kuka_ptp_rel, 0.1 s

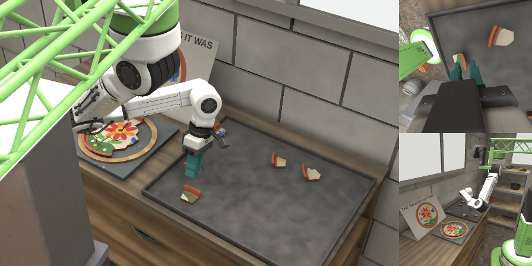R joints -77 47 117 123 -52 -107 -137, 518 -32 927, -27 6 -96, 95 -17 -28, 22. Torso joints 593. Base. Camera -504 -438 1970, 72 27 -63, 36 -93 1

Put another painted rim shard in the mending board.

PTP_REL {A1 0.76, A2 0.37, A3 0.88, A4 -0.91, A5 -0.25, A6 1.25, A7 -0.33}
